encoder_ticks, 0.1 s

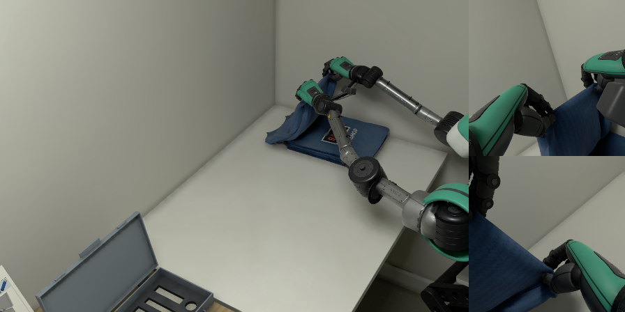R joints 87 12 -27 44 5 -36 12, 882 -248 241, 66 -21 -73, 75 11 65, 0, tips 11 43 122, 22 57 125, 4 60 127, -13 52 122, -28 53 109. L joints 97 -3 -61 36 36 -22 46, 833 -93 240, 54 -48 -69, -77 5 -64, 0, tips 20 -44 123, 21 -59 127, 4 -55 125, -12 -50 119, -28 -51 109. Torso joints 154. Base. Camera -374 1313 1255, 63 -53 -57, -67 -74 -4
3037,2189,1740,2550,2106,1641,2185,0,11,43,122,22,57,125,4,60,127,-13,52,122,-28,53,109,3147,2014,1354,2455,2453,1798,2574,0,20,-44,123,21,-59,127,4,-55,125,-12,-50,119,-28,-51,109,154,0,0,2048

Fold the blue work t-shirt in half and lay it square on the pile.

3043,2186,1740,2537,2108,1648,2183,0,20,75,104,20,37,116,5,46,120,-13,52,121,-28,54,109,3153,2006,1353,2437,2465,1805,2562,0,21,-76,104,19,-34,115,5,-45,120,-12,-50,119,-28,-51,109,154,-2,1,2048
